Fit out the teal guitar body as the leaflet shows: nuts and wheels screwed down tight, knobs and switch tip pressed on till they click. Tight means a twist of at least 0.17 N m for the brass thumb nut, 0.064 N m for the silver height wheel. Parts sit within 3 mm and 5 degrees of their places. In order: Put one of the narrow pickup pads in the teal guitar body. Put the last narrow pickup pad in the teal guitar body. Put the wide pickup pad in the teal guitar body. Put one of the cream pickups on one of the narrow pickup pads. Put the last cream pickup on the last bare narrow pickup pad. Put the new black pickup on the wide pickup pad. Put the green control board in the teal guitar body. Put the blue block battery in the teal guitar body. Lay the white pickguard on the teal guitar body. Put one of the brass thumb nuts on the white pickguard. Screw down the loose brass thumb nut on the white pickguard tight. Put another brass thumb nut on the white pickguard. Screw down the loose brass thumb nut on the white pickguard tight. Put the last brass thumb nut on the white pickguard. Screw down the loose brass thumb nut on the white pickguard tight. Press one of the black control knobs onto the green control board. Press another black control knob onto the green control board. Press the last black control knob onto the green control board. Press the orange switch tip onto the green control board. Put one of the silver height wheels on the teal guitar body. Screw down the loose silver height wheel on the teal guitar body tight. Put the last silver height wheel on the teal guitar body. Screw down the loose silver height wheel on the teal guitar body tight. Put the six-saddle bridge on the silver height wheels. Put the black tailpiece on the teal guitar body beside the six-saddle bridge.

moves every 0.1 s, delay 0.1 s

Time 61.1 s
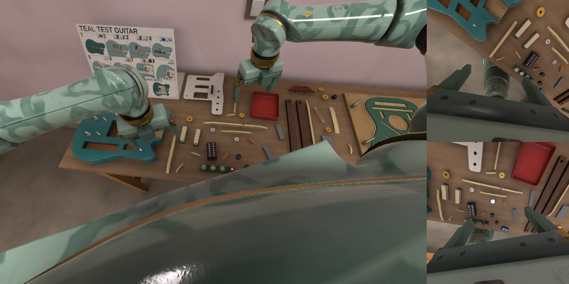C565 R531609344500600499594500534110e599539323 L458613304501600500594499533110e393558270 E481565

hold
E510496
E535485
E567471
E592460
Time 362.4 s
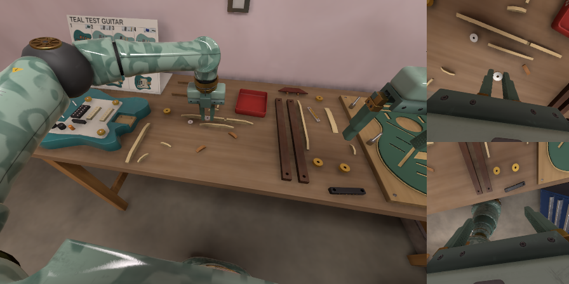C553 R579562300500600499599500484110e630522252 L495603357500600501600500495020e431535317 E510552

L440497495499472500500
L440499495499471500500
L440500495499470500500
L439501495499470500500
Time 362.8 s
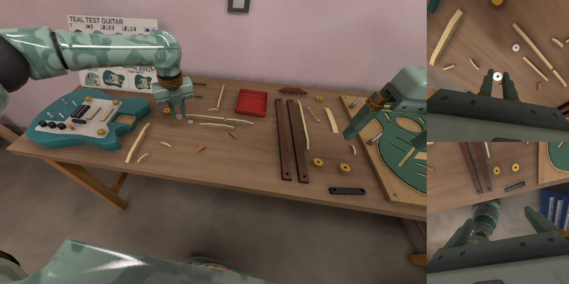C553 R579562300500600499599500484110e630522252 L467600354500600501592499539020e410530311 E510552

L440501495499470500500
L440500495500470500500
L440500495500470500500
L441500495500471500500
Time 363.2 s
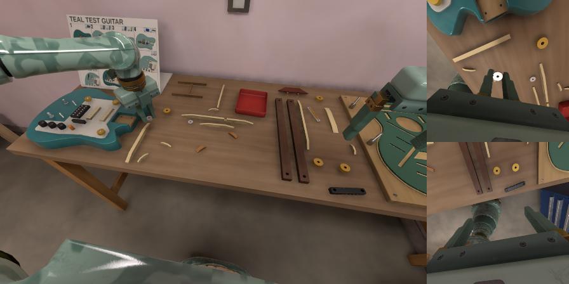C553 R579562300500600499599500484110e630522251 L442600352501600501566499575020e392529300 E510552

L440500495499472501500
L440500495499472501500
L442500495500474500500
L443500495500477500500
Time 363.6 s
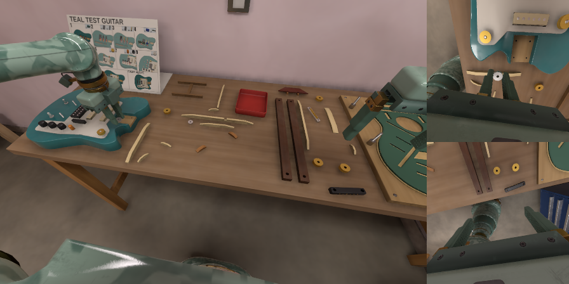C553 R579562300500600499599500484110e631522251 L416600350501600500529500596020e380530288 E510552

L451500496500482500500
L464500497500488501500
L478499498500493501500
hold
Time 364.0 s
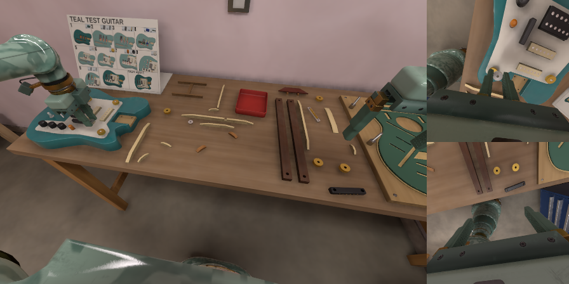C553 R579562300500600499599500484110e631522252 L396600348501600500502500600020e374532280 E510552

L498499500
hold
hold
B501503500
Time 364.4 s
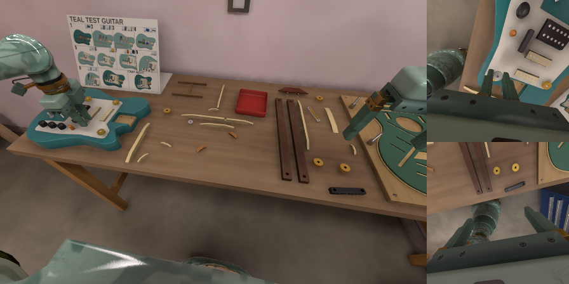C553 R579562300500600499599500484110e630522252 L393600348500600500499500600020e373533279 E510552

B504513500
B508527501
B512540501
B515549501
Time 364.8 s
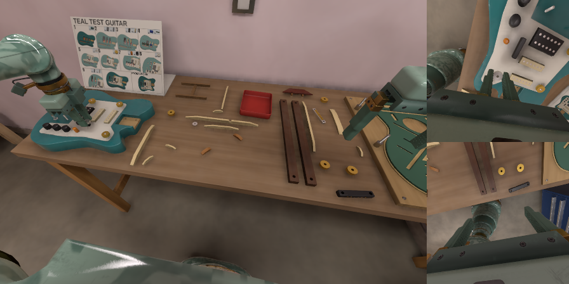C552 R579562300499600499599501484110e632522251 L393599348500600501499499600020e374533278 E510552

B516554501
B516556501
B516554501
B514546501
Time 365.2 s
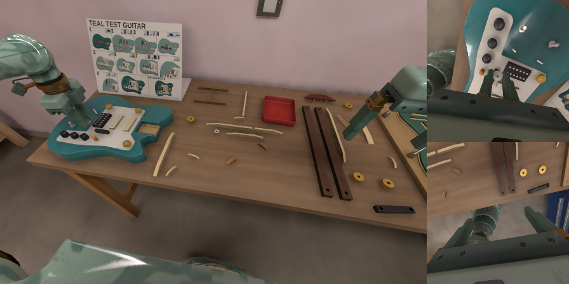C553 R579562300500600499599500484110e630522252 L393600348500600500499500600020e373533279 E510552

B511535501
B507522501
B502509500
hold
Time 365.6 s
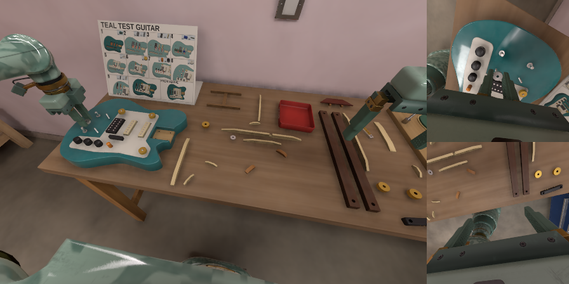C553 R579562300500600499599500484110e631522251 L393600348501600500499500600020e374533278 E510552

hold
hold
hold
hold
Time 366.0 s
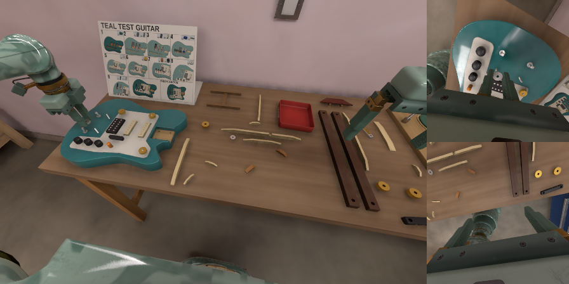C553 R579562300500600499599500484110e630522252 L393600348500600500499500600020e373533279 E510552

hold
L501504498
L501509498
L500507498
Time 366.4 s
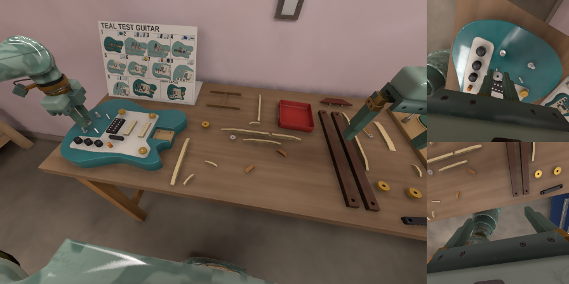C553 R579562300500600499599500484110e630522252 L393601348500600501499499600020e373533279 E510552

L500502499
hold
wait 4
L499500500
hold
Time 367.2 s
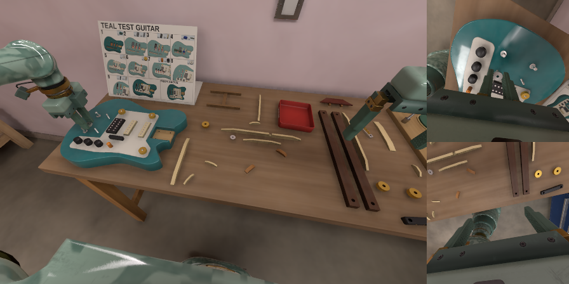C553 R579562300500600499599500484110e630522252 L393603348500600500499500600020e373533279 E510552

hold
hold
L501499499
L502500499
L503500500499499501500
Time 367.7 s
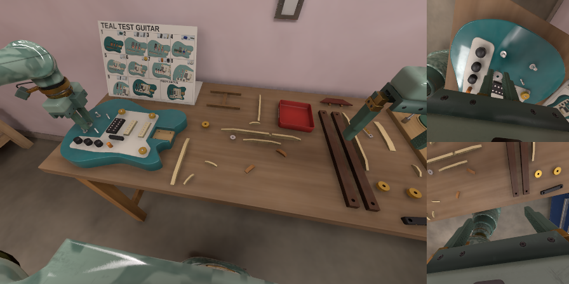C553 R579562300500600499599500484110e630522252 L393603348500600500499500600020e373533279 E510552

L504501500
L504501500
L504501500
L503501500
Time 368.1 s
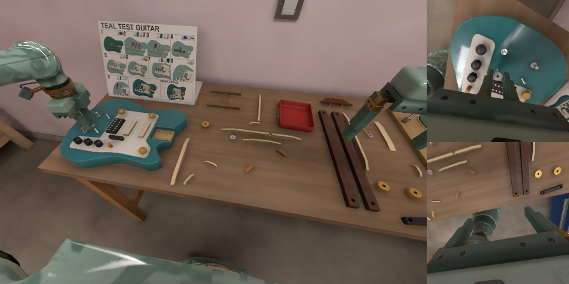C553 R579562300500600499599500484110e630522251 L395603348499600499499501600020e374533280 E510552

L501503499
L500504499
L500505500
L500505500
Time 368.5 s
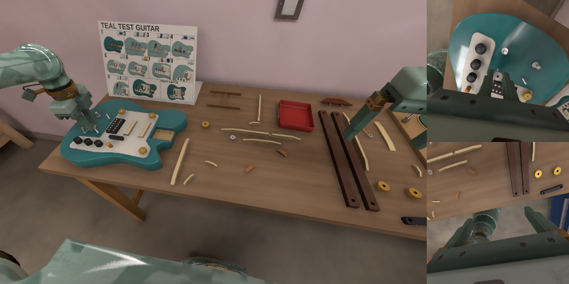C553 R579562300500600499599500484110e630522252 L395605348499600499499501600020e374534280 E510552

L500505499
L500504499
L500504500
L500504500
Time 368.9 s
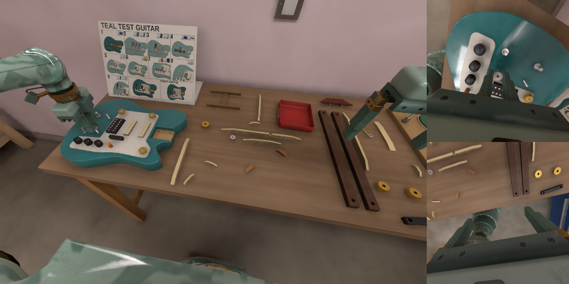C553 R579562300500600499599500484110e630522252 L395607348500600499499501600020e374534281 E510552

L500505500
L500505499
L500505499
L500504500
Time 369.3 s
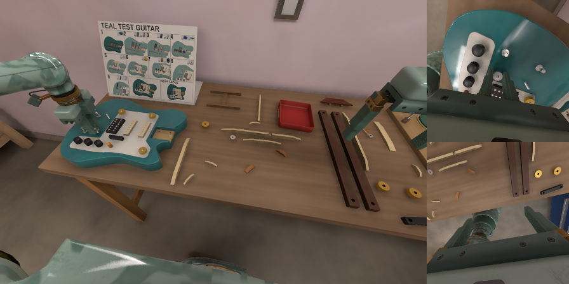C553 R579562300500600499599500484110e630522252 L395609348500600499499501600020e375535281 E510552

L500504500
L500503499
hold
L500500499
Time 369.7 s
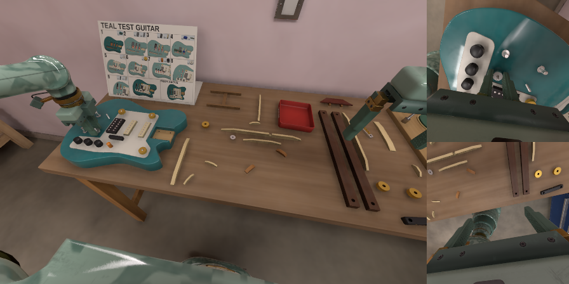C553 R579562300500600499599500484110e630522251 L395611348500600500499500600020e375535281 E510552

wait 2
L500500499500525500500
L500500499500550500500
L500500499500559500500
L500500499499560500500
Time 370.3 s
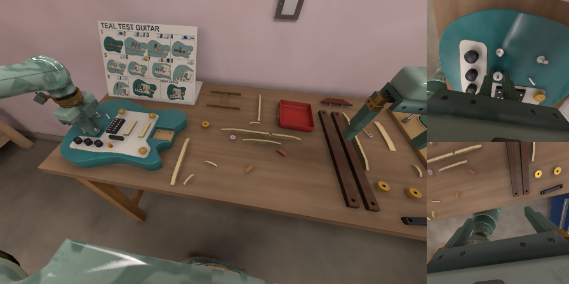C553 R579562300500600499599500484110e630522251 L395611348499600500533500594020e374536281 E510552

L500500499499560500500e501500502
L499500499499559500500
L499500498499560500500
L499500498500560500500
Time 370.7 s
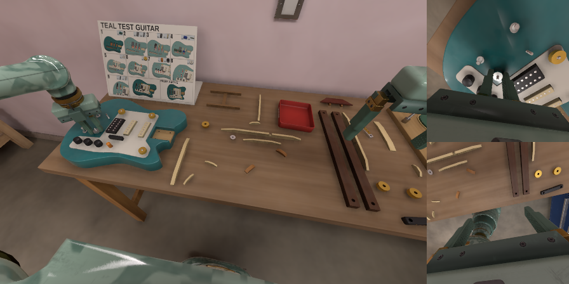C553 R579562300500600499599500484110e630522251 L395611348500600500594500534020e374537281 E510552

L499500498500559500500
L498500498499559500500
L498500498499559500500
L498500499500560501500e500500500
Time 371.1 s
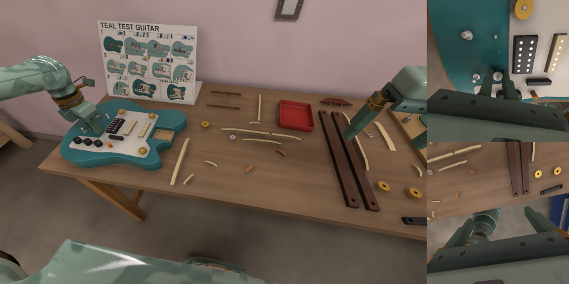C553 R579562300500600499599500484110e630522251 L396611348500600500585500448020e374539280 E510552

L498500499500560501500
L497500499499560501500
L497500499499559500500
L498500499500560500500
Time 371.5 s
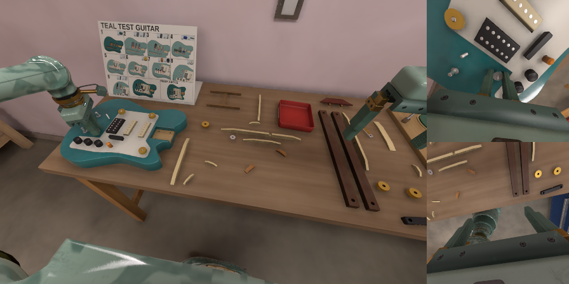C553 R579562300500600499599500484110e630522252 L396611348500600500513500401020e374539281 E510552

L499500499500559500500
L499500499500559500500e500500500
L499500499500560500500
L499500499500560500500
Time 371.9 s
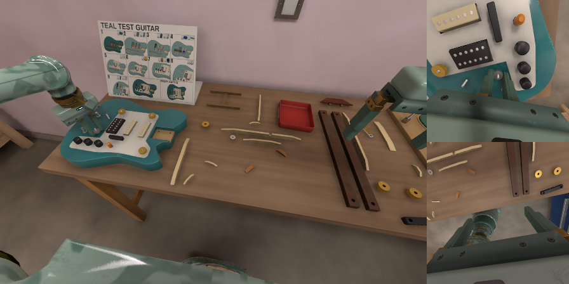C553 R579562300500600499599500484110e630522251 L395611348500600500431500427019e374541280 E510552

L499500499500559500500
L499500499500559500500
L498500499500559500500
L498500499499556500500
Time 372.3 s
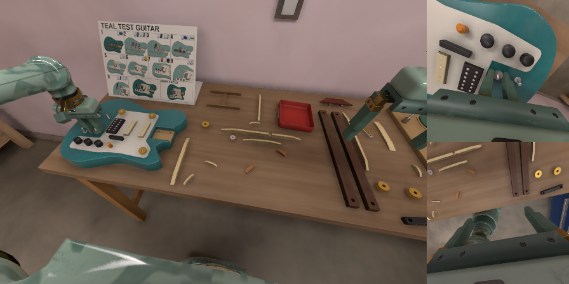C553 R579562300500600499599500484110e630522252 L396611348500600500400500507019e374542280 E510552

L498500499500535500500e500498501
L498500499500512500500
hold
hold
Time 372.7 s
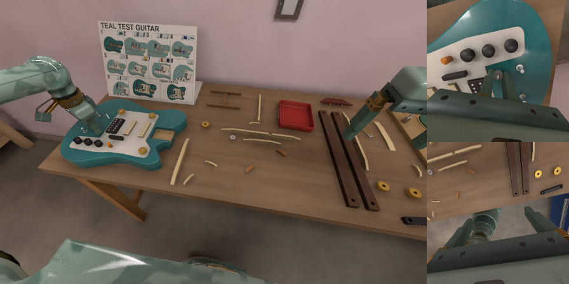C553 R579562300500600499599500484110e630522252 L396611348500600500418500557019e374542280 E510552

L500500500500500500500
hold
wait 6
L500500500500500500515
L500500500500500500509
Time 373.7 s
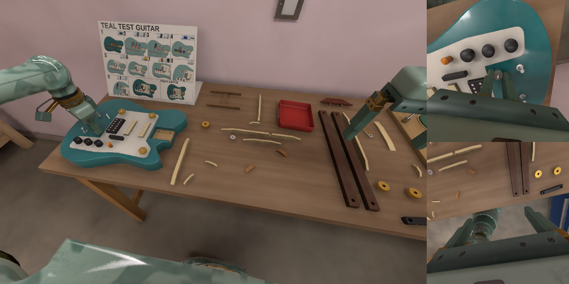C553 R579562300500600499599500484110e630522252 L396611348500600500418500558019e374542280 E510552

hold
hold
L500499499500495500500
L499499499500474501500
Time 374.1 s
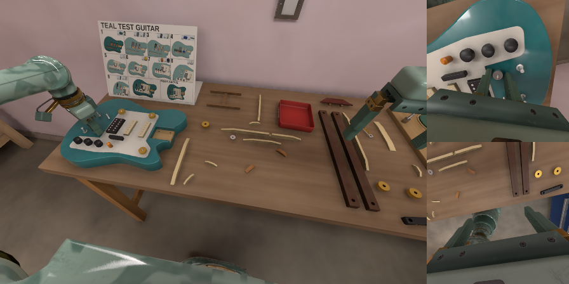C553 R579562300500600499599500484110e630522252 L396611348500600500418500558028e374542280 E510552

L498500499500453501500
L498500499500445500500
L499499499501444500500
L500499500501443501500
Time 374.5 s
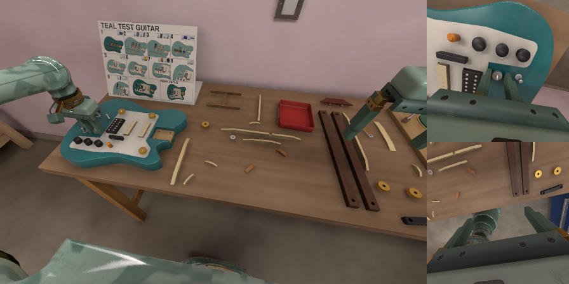C553 R579562300500600499599500484110e630522252 L395612348500600499400500505028e374542280 E510552

L500500500500443500500e501495502
L500500500500443500500
L500499500500443500500
L500499499500444500500
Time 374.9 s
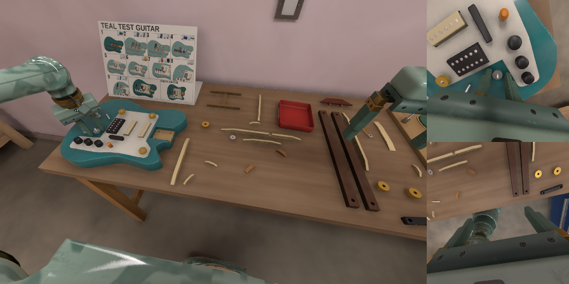C553 R579562300500600499599500484110e630522252 L395612348500600500431500428028e374540280 E510552

L500500499500443500500
L500500499500443500500
L500499500500443501500
L500499500500443501500e501495502
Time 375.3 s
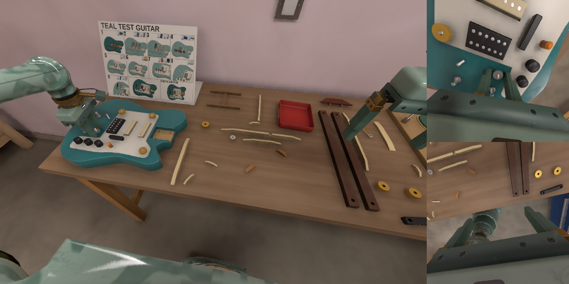C553 R579562300500600499599500484110e630522252 L395612348500600500497500400028e374540280 E510552

L500500500500443500500
L501500500501443500500
L500500499500444500500
L500499499500444500500
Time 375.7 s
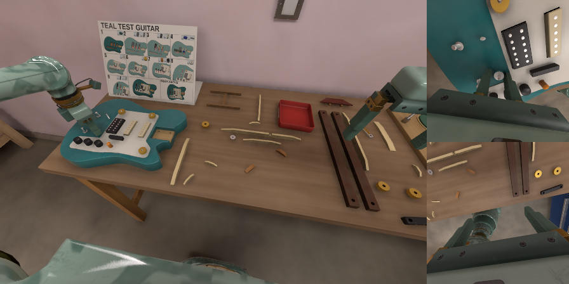C553 R579562300500600499599500484110e630522252 L395612348499600500580500440028e374538281 E510552

L500499499500443500500
L500499500501443500500e500496501
L500500500500443500500
L500499500500443500500
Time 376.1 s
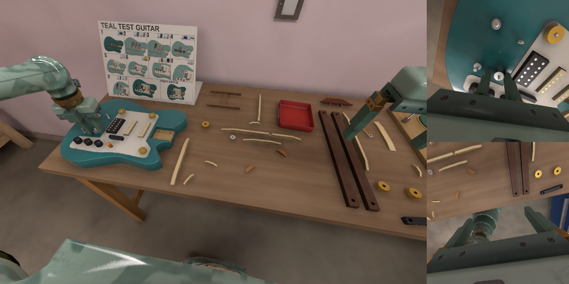C553 R579562300500600499599500484110e630522252 L395611348500600500600500510028e374537281 E510552

L500500499500443500500
L500500499500443500500e501494501
L500499499500443500500
L501499500500443501500
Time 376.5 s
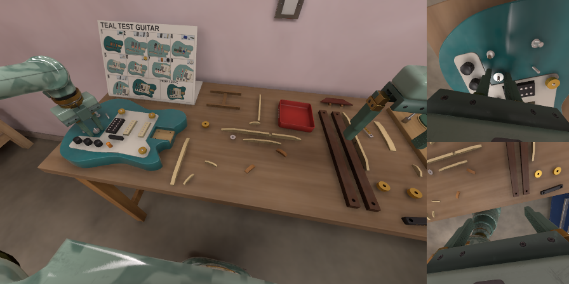C553 R579562300500600499599500484110e630522252 L395612348500600499550501587028e375536281 E510552

L500500500500448501500
L500499500501469500500
hold
L500500499500499500500
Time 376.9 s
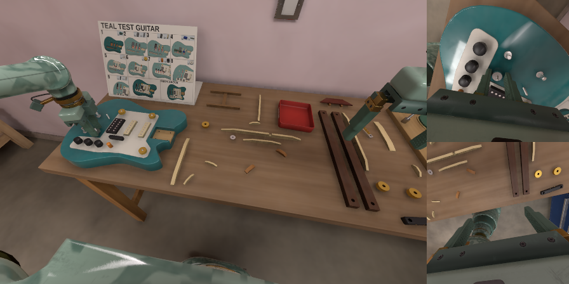C553 R579562300500600499599500484110e630522252 L395612348499600499486501599028e375535282 E510552

hold
L500500500500500500472
hold
hold
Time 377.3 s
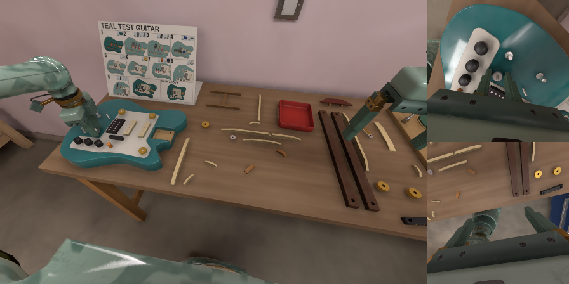C553 R579562300500600499599500484110e630522251 L395612348500600500482500598028e375535282 E510552

hold
L500499500500506500500
L500499500500526500500
L500499500500546500500
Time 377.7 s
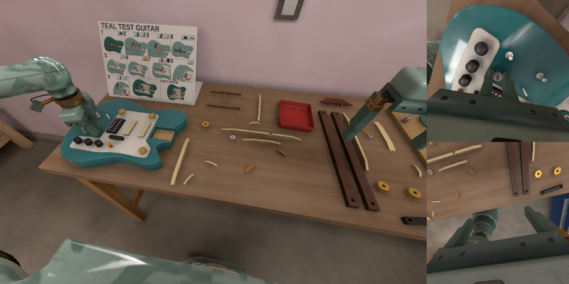C553 R579562300500600499599500484110e630522252 L395612348500600500483500599019e375535282 E510552

L500499499500555500500
L500499499500557500500
L500499499499557500500e500501500
L500499499499557500500
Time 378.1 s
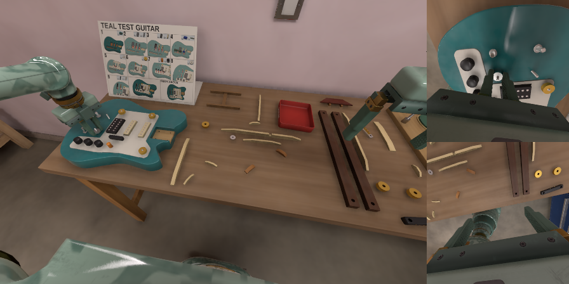C553 R579562300500600499599500484110e631522251 L395612348500600500557500582019e374537281 E510552

L499499499499557500500
L499499498500556500500
L499499498500557500500
L499499498499557500500e500500499
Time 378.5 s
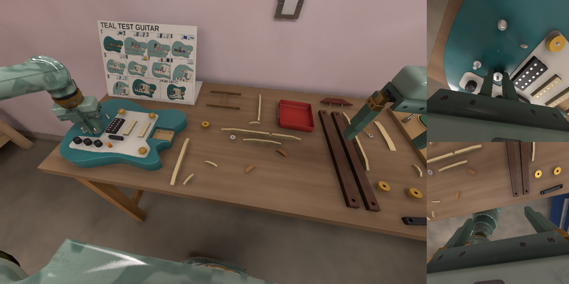C553 R579561300500600499599500484110e630522251 L395611348500600500599500512019e374538281 E510552

L498499498499557501500
L498499498500557501500
L498499498500557501500
L497499499499557501500
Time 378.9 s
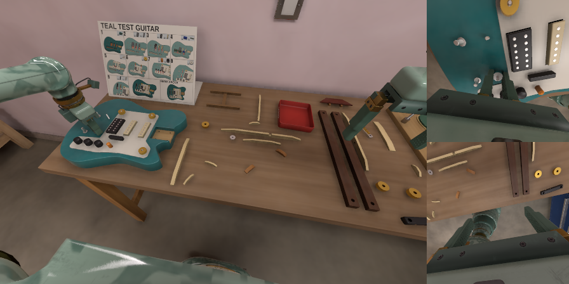C553 R579562300500600499599500484110e630522251 L396612348500600500575500434019e374539281 E510552

L497499499499556501500
L497499499500556501500e500499501
L497499499500556500500
L497499499500556500500
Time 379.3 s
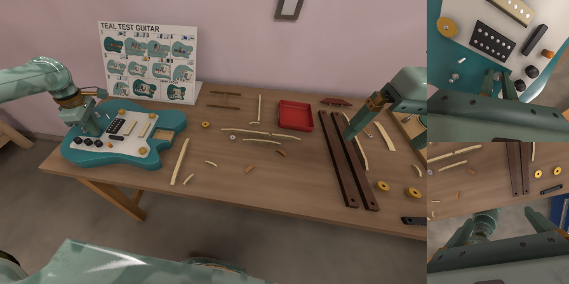C553 R579562300500600499599500484110e630522252 L396612348500600500500500400019e374540281 E510552

L497499500500556501500
L497499500500557501500
L497499500500557500500
L497499500500556500500
